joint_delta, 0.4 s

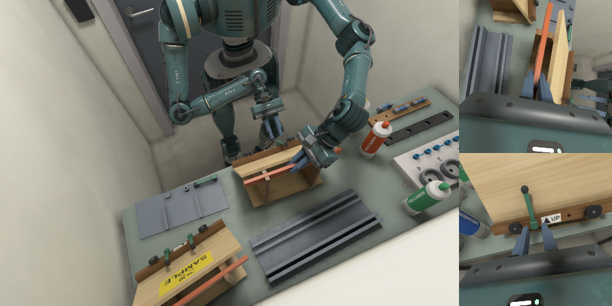R joints 29 21 -81 120 -23 -97 81, 392 -36 87, 82 -5 -57, -6 -100 0, 25. L joints 76 3 -70 49 -85 72 -54, 578 -84 194, -4 -58 -81, -100 6 1, 9. Torso joints 483. Base. Camera 839 -321 842, -51 12 -86, 38 92 -10

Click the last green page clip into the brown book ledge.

R541568523593629457379503 L500499500498500501499491 B500500500
